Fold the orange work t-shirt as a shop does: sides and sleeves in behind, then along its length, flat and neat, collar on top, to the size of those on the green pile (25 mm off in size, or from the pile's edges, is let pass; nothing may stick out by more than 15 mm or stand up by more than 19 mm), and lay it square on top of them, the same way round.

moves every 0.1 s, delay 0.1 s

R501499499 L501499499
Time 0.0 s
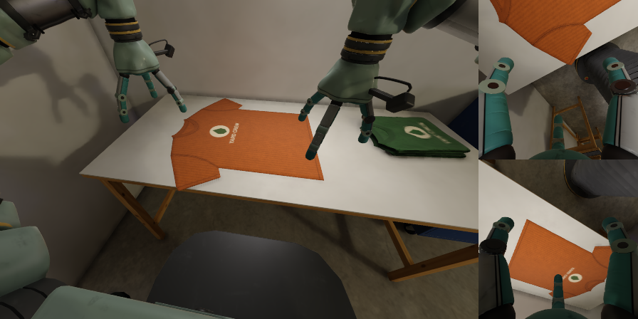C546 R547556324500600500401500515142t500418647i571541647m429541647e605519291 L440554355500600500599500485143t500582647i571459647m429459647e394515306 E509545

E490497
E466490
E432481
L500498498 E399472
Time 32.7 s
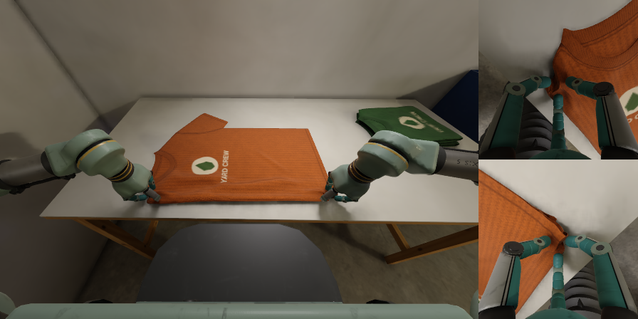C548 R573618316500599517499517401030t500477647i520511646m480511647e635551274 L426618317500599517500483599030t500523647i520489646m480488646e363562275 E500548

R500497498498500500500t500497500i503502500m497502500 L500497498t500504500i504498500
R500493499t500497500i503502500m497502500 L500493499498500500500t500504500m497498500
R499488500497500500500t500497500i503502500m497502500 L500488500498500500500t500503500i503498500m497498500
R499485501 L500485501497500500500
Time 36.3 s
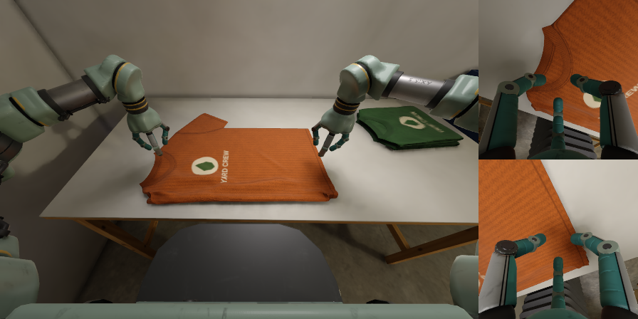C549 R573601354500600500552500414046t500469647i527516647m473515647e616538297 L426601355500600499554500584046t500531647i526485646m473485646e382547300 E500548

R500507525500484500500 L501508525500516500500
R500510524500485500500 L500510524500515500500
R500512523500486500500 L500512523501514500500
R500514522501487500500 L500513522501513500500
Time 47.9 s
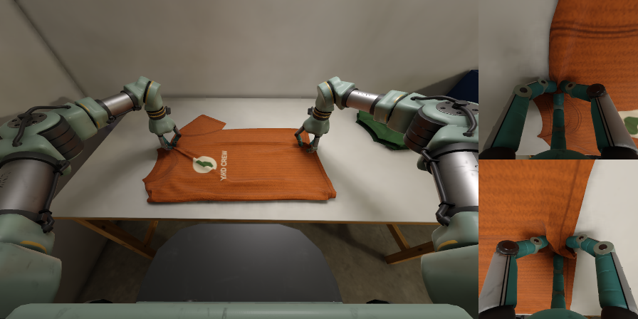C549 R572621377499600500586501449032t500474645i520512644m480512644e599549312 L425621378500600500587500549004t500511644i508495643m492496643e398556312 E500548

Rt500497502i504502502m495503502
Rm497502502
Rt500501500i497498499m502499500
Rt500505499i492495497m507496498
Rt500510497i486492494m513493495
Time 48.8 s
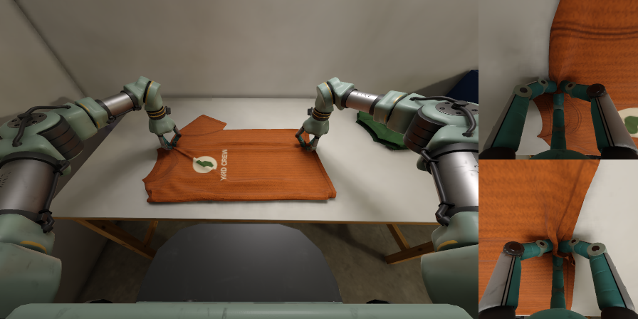C549 R572622377500600500586500449006t500485642i509504640m491504640e598549312 L425621378500600500587500549004t500511644i508495643m492496643e398556312 E500548

Rt500505499
hold
Rt500506498i492497497m508497497
hold
Rt500509497i490495495m511495495
Rt500511495i487494492m513494492
Rt500514493i484492489m516492489
Rt500514493i482491489m517492489
Rt500515493i481491488m518491488
Rt500516492i480490487m519490487
Rt500516491i480490486m520490486
Rt500517490i479489485
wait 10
R501496497 L500495497
R501491495 L500490494
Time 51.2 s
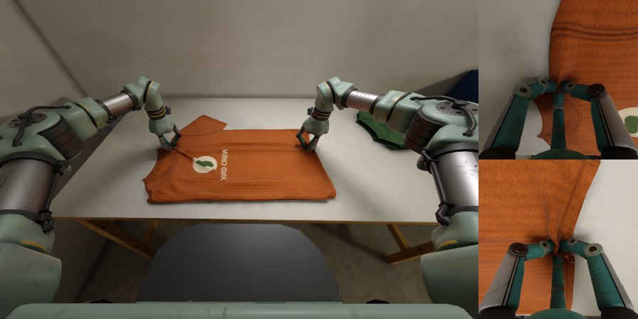C549 R572622377500600500586500449004t500488644i508503642m492503642e598549312 L425621378500600500587500549004t500511644i508495643m492496643e398556312 E500548

R500485493m521490485 L500484492
R499481491 L500481490t500482489
R499479489 L500479488
R500479487 L500479486
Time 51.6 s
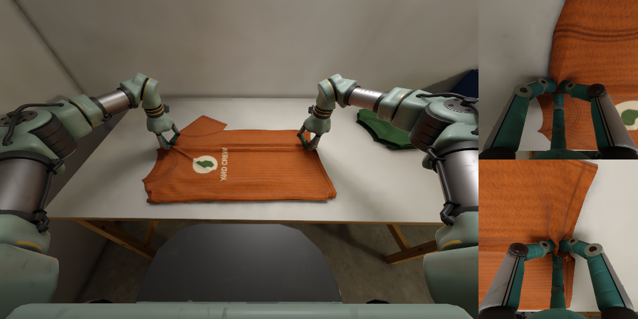C549 R572618375500600500586500449004t500488644i508503642m492503642e600547310 L425618376500600500587500549004t500511644i508495643m492496643e396553311 E500548

R500479485499500500500 L500479484499500500500
R500478483 L500480483
R500478481498500500500 L500479482498500500500
R500477481 L499478481
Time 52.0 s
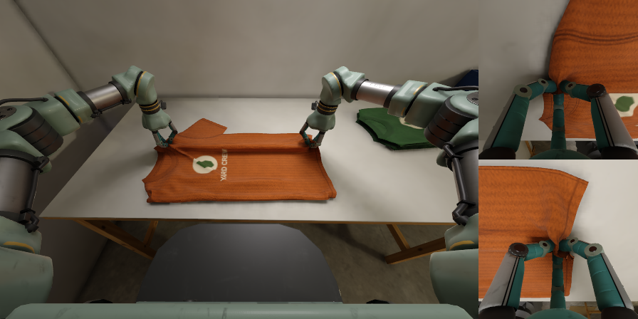C549 R572612371500600499586499449004t500488644i508503642m492503642e603543308 L425611372500600499587500549004t500511644i508495643m492496643e393550308 E500548

R500478480498500500500 L500478481498500500500
R500478481 L500478481
R500478481 L500478481
R500478481499500500500 L500478482499500500500
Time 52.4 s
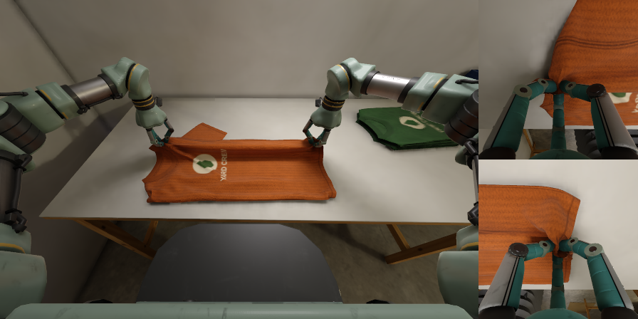C549 R571605365500600498586499449004t500488644i508503642m492503642e607538305 L425605366500600498587501549004t500511644i508495643m492496643e389546306 E500548

R500479482498500500500 L499479482498500500500
R500480482 L500480483
R500481484 L500482483
R500483484499500500500 L500483484499500500500
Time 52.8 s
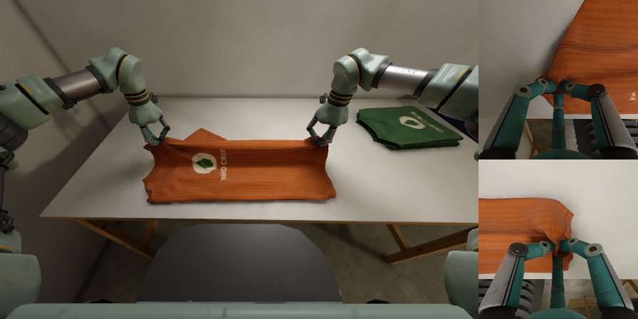C549 R572598359500600496586498449004t500488644i508503642m492503642e610534302 L424598360500600496587502549004t500511644i508495643m492496643e386542303 E500548

R500484486499500500500 L500485485
R501486487 L500486488499499500500
R501490491 L500490491
hold
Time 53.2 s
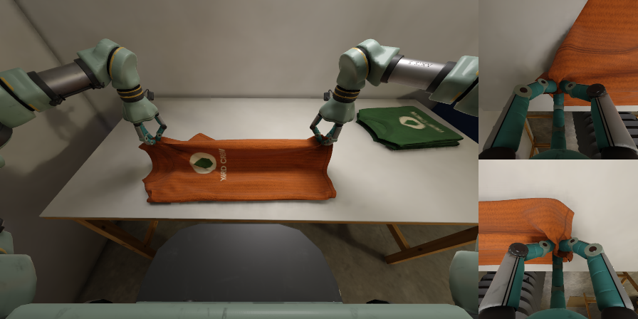C549 R571593355500600495586497449004t500488644i508503642m492503642e612531299 L425593356500600495587502549004t500511644i508495643m492496643e384539300 E500548

hold
hold
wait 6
R500495495499500500500 L500495496
R500491492 L500491492499500500500
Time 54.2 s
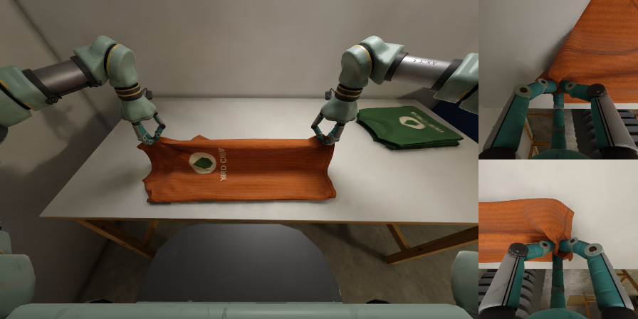C549 R572592354500600495586497449004t500488644i508503642m492503642e612531299 L425592355500600495587502550004t500511644i508495643m492496643e383538300 E500548

R500487489 L499487489
R500484487499500500500 L499485487498500500500
R500483486 L500484486
R500483485498500500500 L500482485
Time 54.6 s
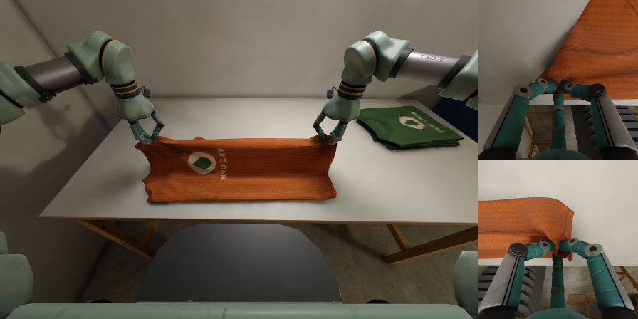C549 R571589351500600494586497450004t500488644i508503642m492503642e613529297 L424589352500600494587503550004t500511644i508495643m492496643e382537299 E500548

R500483484498500500500 L500482484498500500500
R500481483498500500500 L499481483
R500481482498500500500 L500481482498500500500
R500480481498500500500 L500481481498500500500
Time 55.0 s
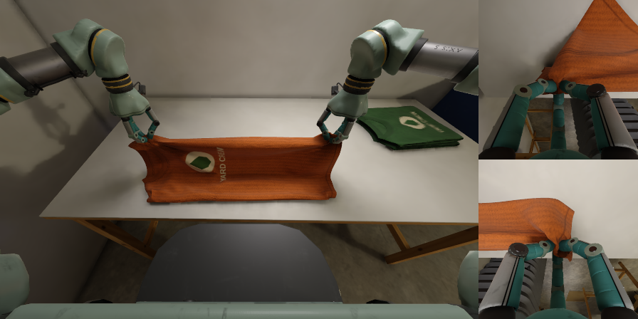C549 R571584346500600492586496450004t500488644i508503642m492503642e615526295 L424584347500600492587504549004t500511644i508495643m492496643e381533297 E500548

R500480481498500500500 L500480481498500500500
R500479480498500500500 L500480480497500500500
R500479480497500500500 L500479480497500500500
R500479480497500500500 L500478480497500500500
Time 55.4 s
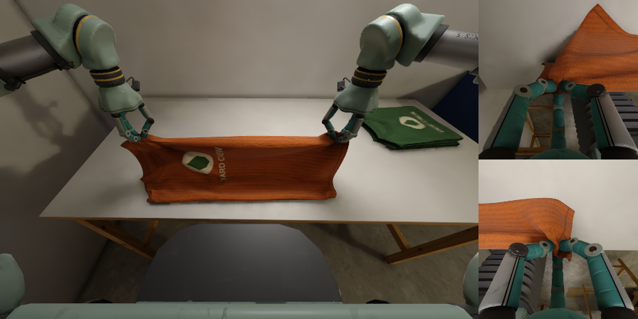C549 R571578340500599490586495450004t500488644i508503642m492503642e616523292 L424578342500599490587505549004t500511644i508495643m492496643e379530294 E500548

R500479480497500500500 L500478480497500500500
R500479480497500500500 L500478480497500501500
R500479479497500500500 L500480479497500501500
R500481478496500500500 L500480479497500500500
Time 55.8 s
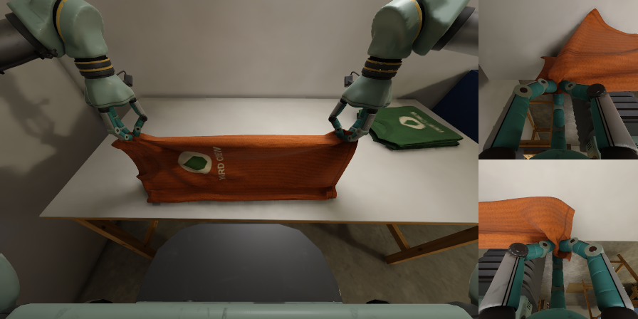C549 R571571334500599487586493450004t500488644i508503642m492503642e617519288 L424571335500599487587507549004t500511644i508495643m492496643e378526291 E500548

R500482478 L499483478497500500500
R500485478497501500500 L499485478497500500500
R500487478497500500500 L499487478497500500500
R500489478496500500500 L500488478496500500500
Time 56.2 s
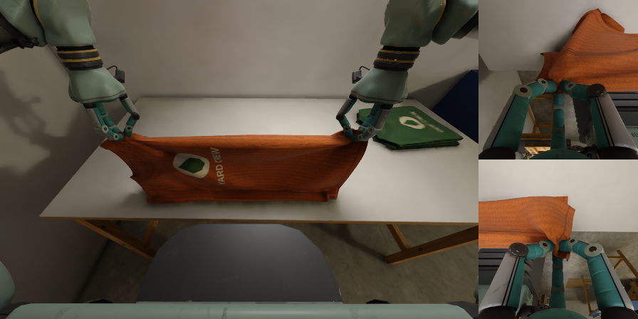C549 R571565327500599483586492450004t500488644i508503642m492503642e619516285 L424565328500599483587508549004t500511644i508495643m492496643e377523288 E500548

R500490478496500500500 L500489478496500500500
R500491478 L500491478m521511484
R500492479497500500500 L500492478497500500500
R500492479497500500500 L500493479497500500500
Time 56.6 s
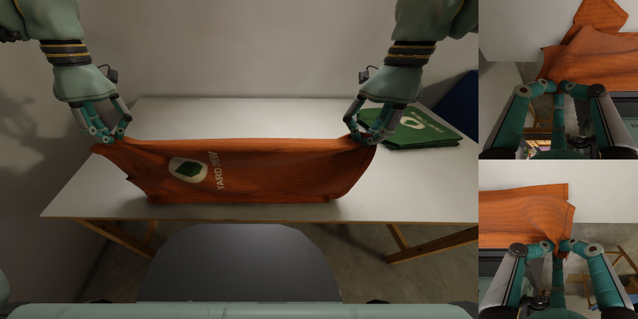C549 R571562320500598479586490450004t500488644i508503642m492503642e620515282 L424562321500598480587510548004t500511644i508495643m492496643e376521285 E500548

R500494481497500500500 L500494481
R500495483 L500495483497500500500
R500497488498500500500 L500497488
hold
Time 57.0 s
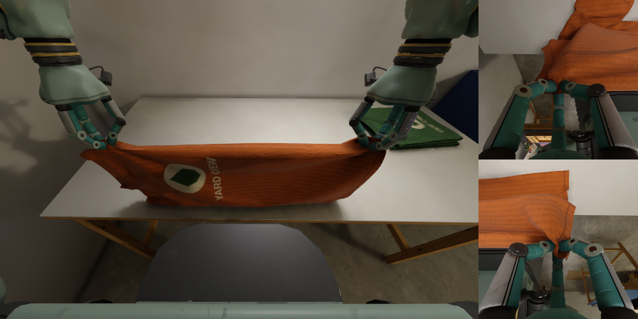C549 R571561314500597477586489451004t500488644i508503642m492503642e622515280 L424560315500597477587512548004t500511644i508495643m492496643e374521283 E500548

hold
hold
hold
hold
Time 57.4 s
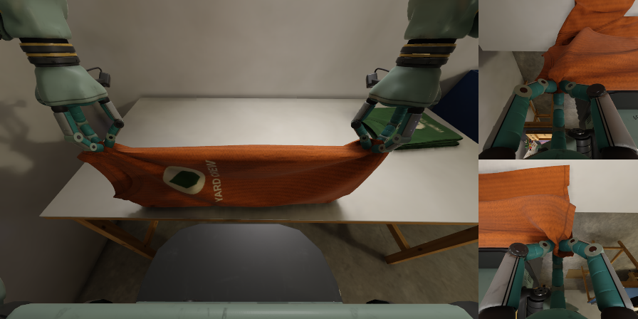C549 R571560313500597475586488451004t500488644i508503642m492503642e622515279 L424560314500597476587512548004t500511644i508495643m492496643e374521283 E500548

hold
hold
hold
hold
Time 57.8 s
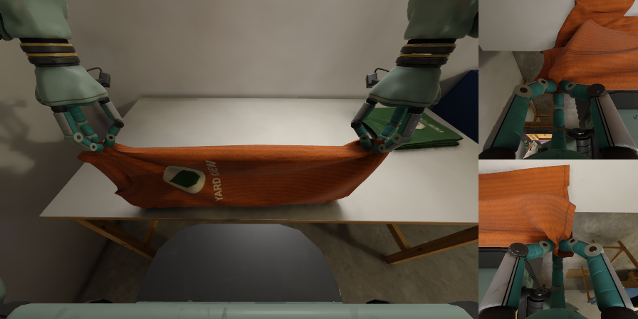C549 R571560313500597475586488451004t500488644i508503642m492503642e622515279 L424560314500597476587512548004t500511644i508495643m492496643e374521283 E500548

hold
hold
hold
hold
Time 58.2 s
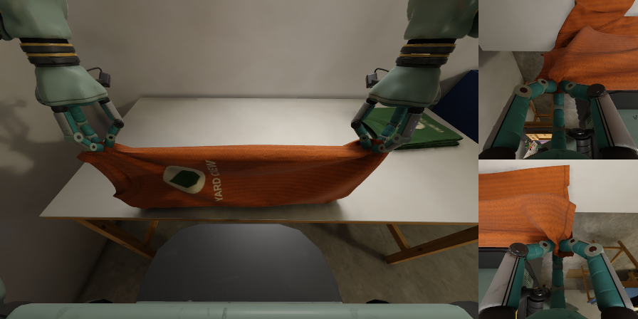C549 R571560313500597475586488451004t500488644i508503642m492503642e622515279 L424560314500597476587512548004t500511644i508495643m492496643e374521283 E500548

hold
hold
hold
hold
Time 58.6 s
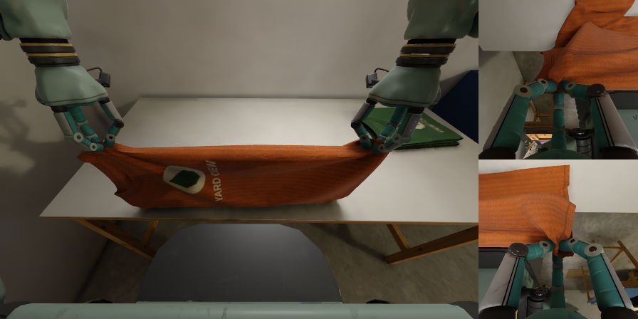C549 R571560313500597475586488451004t500488644i508503642m492503642e622515279 L424560314500597476587512548004t500511644i508495643m492496643e374521283 E500548

hold
hold
hold
hold
hold
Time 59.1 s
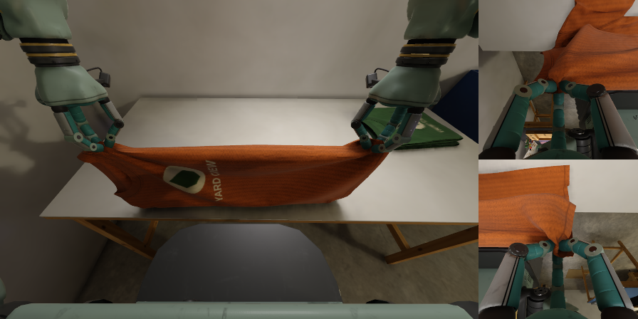C549 R571560313500597475586488451004t500488644i508503642m492503642e622515279 L424560314500597476587512548004t500511644i508495643m492496643e374521283 E500548

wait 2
R501497494 L500497494
R501496490499500500500 L500496490499500500500
R500496486 L500496486498500500500
R500497485498500500500 L500496485
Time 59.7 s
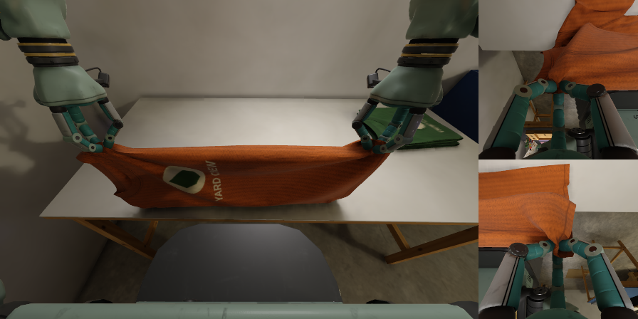C549 R571560311500597475586488451004t500488644i508503642m492503642e622515279 L424560313500597475587512548004t500511644i508495643m492496643e373521282 E500548

R500497485497500500500 L500497485498500500500e498504499
R500498485 L500498485497500500500
R500499486497500500500 L499500486497500500500
R500501486497500500500 L499501486497500500500
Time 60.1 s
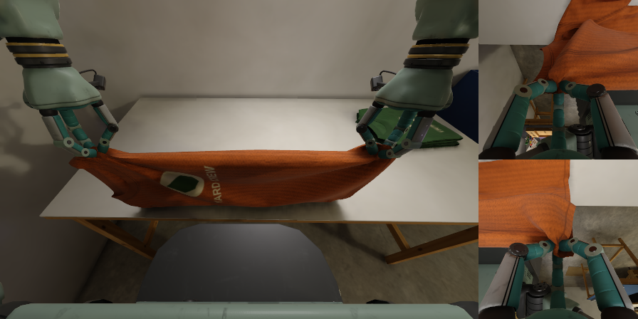C549 R571559307500596473586487451004t500488644i508503642m492503643e623515277 L424559308500596473587514548004t500511644i508495643m492496643e372522281 E500548

R500505487 L500505487497500500500
R500510489498500500500 L500510489
R500513496 L500513496
R500514503 L500514502
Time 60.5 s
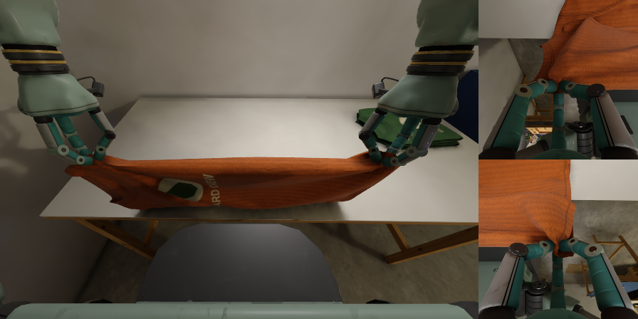C549 R571561303500595470586485452004t500488644i508503642m492503643e625516276 L424561304500595470587515547004t500511644i508495643m492496643e371523280 E500548

R500513509 L500513509
R500512513 L500512513
R500512514 L500512515
R501512515 L500512515
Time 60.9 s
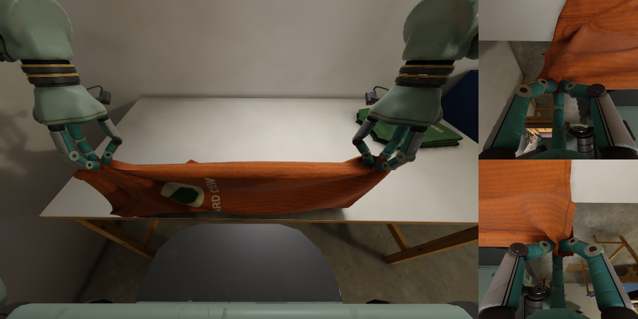C549 R571566305499595469586485452004t500488644i508503642m492503643e625519278 L424566306500595469587515547004t500511644i508495643m492496643e371526281 E500548

R501512514 L500512514
R501511513 L500511513
R500511513 L500511513
R500511513 L500510513
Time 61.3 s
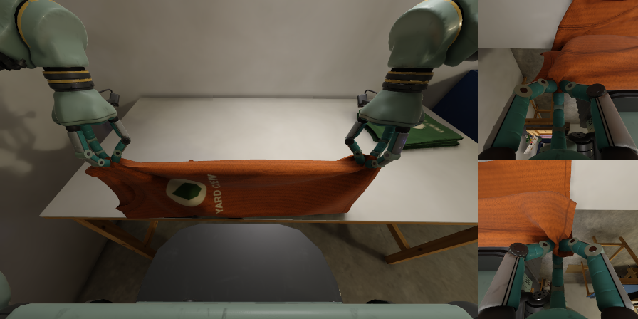C549 R571570310499595469586485452004t500488644i508503642m492503643e624520281 L424570311500595469587515547004t500511644i508495643m492496643e372528284 E500548

R500510513 L500510513
R500509512 L500509512
R500509512 L500509512
R500508511 L500508511
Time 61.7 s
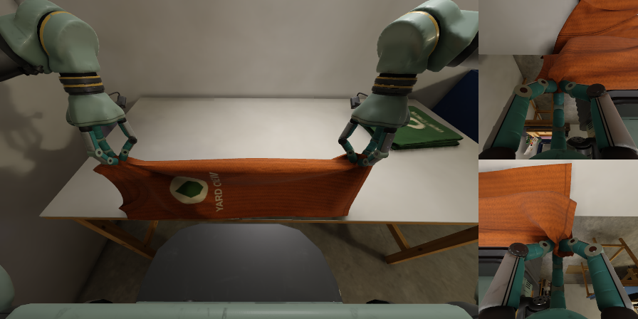C549 R571574315499595469586485452004t500488644i508503642m492503643e622522284 L424574316500595469587515547004t500511644i508495643m492496643e373529286 E500548

R500508511 L500508511
R501507510 L500507510
R501506510 L500506510
R501505508 L500505508
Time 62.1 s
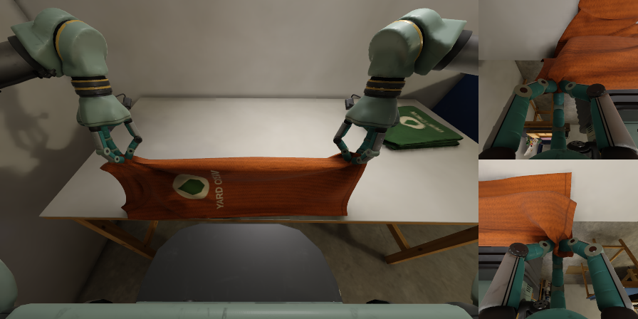C549 R571577319499595469586485452004t500488644i508503642m492503643e621523286 L424577320500595469587515547004t500511644i508495643m492496643e375530289 E500548

R500503505 L500503505
hold
hold
hold
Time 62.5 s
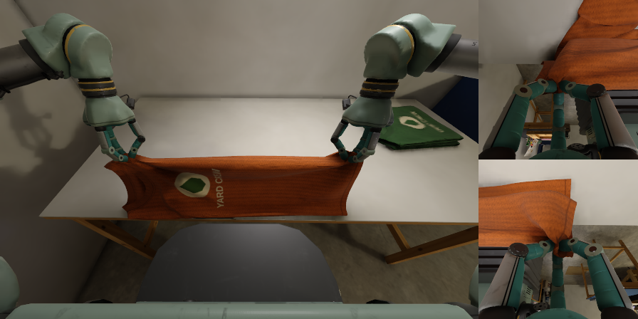C549 R571578321499595469586485452004t500488644i508503642m492503643e620523288 L424578322500595469587515547004t500511644i508495643m492496643e376531290 E500548

hold
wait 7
R500502502 L500502502
R500506505 L500506505
R500510508 L500509508
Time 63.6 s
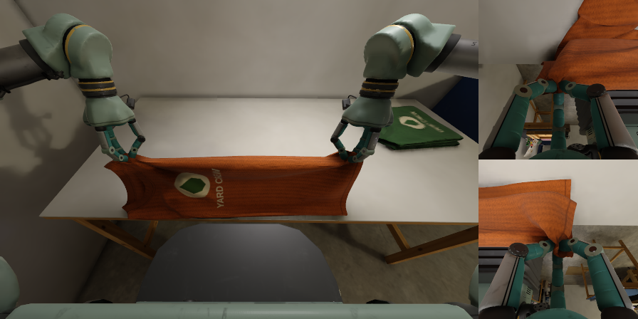C549 R571578321499595469586485452004t500488644i508503642m492503643e620523288 L424578322500595469587515547004t500511644i508495643m492496643e376531290 E500548

R500512509 L500511509
R501513510 L500512510
R501513511 L500513510
R500514512 L500513511
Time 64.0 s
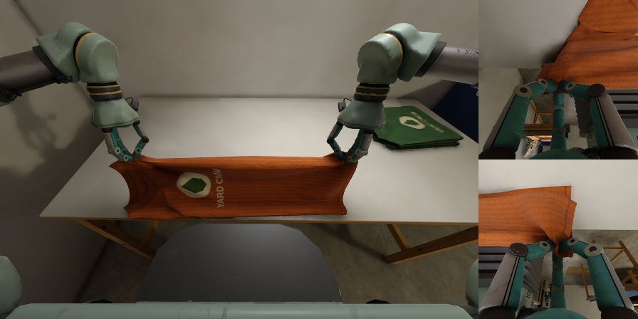C549 R571582324499595469586485452004t500488644i508503642m492503643e619525290 L424582326500595469587515547004t500511644i508495643m492496643e377532292 E500548

R500514513 L500513512
R500514514 L500513513
R500515515 L500514514
R500515516 L500514515
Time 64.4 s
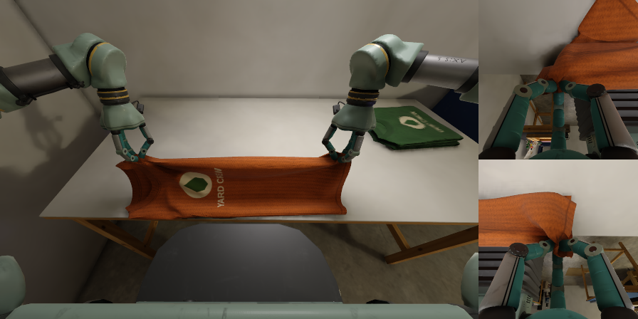C549 R571587329499595469586485452004t500488644i508503642m492503643e617528293 L424587330500595469587515547004t500511644i508495643m492496643e378535294 E500548

R500515517 L500514515
R501514517 L500514516
R501513518 L500514517
R501513518 L500514517
